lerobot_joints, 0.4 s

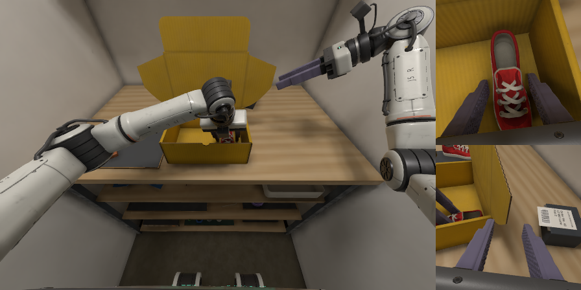R joints 67 28 -12 66 -102 97 -45, 640 -207 1061, 34 74 -57, 91 -42 0, 45. L joints 75 11 -73 91 -129 89 70, 554 -30 882, 44 -13 -89, -7 -99 11, 62. Torso joints 295. Base. Camera 150 1 1265, 69 1 -72, 1 -100 0
{"right_j1.pos": 66.9, "right_j2.pos": 27.8, "right_j3.pos": -12.0, "right_j4.pos": 65.9, "right_j5.pos": -101.6, "right_j6.pos": 97.2, "right_j7.pos": -45.2, "right_grip.pos": 35, "left_j1.pos": 74.7, "left_j2.pos": 11.0, "left_j3.pos": -72.6, "left_j4.pos": 90.7, "left_j5.pos": -128.5, "left_j6.pos": 89.2, "left_j7.pos": 70.1, "left_grip.pos": 49, "t1.pos": 295.2, "forward.pos": 0.0, "left.pos": 0.0, "turn_left.pos": 0.0}

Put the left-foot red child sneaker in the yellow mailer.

{"right_j1.pos": 67.0, "right_j2.pos": 27.8, "right_j3.pos": -12.0, "right_j4.pos": 65.8, "right_j5.pos": -101.6, "right_j6.pos": 97.2, "right_j7.pos": -45.3, "right_grip.pos": 35, "left_j1.pos": 79.3, "left_j2.pos": 12.9, "left_j3.pos": -68.2, "left_j4.pos": 98.0, "left_j5.pos": -123.0, "left_j6.pos": 97.4, "left_j7.pos": 73.0, "left_grip.pos": 49, "t1.pos": 295.2, "forward.pos": 0.0, "left.pos": 0.0, "turn_left.pos": 0.0}
